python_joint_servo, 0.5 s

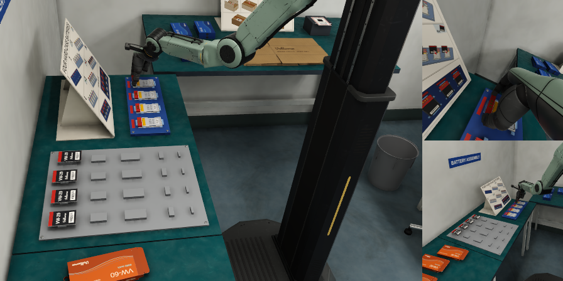R joints 50 27 56 -19 -47 55, 513 -545 38, 27 0 -96, -2 -100 0, 31, tips 20 21 149, 20 90 150, 8 53 80, -13 50 71. Torso joints 771. Base. Camera 628 1054 911, -23 -77 -59, -97 21 9
arm.servo_j([0.870, 0.470, 0.975, -0.326, -0.818, 0.954])
arm.gripper.move(0.031)
arm.move_thumb(0.020, 0.021, 0.149)
arm.move_index(0.020, 0.090, 0.150)
arm.move_middle(0.008, 0.053, 0.080)
arm.move_ring(-0.013, 0.050, 0.071)
torso.move(0.771)
base.move(0.000, 0.000, 0.000)

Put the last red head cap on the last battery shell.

arm.servo_j([0.870, 0.481, 0.920, -0.341, -0.776, 0.974])
arm.gripper.move(0.016)
arm.move_thumb(0.019, 0.026, 0.148)
arm.move_index(0.020, 0.085, 0.149)
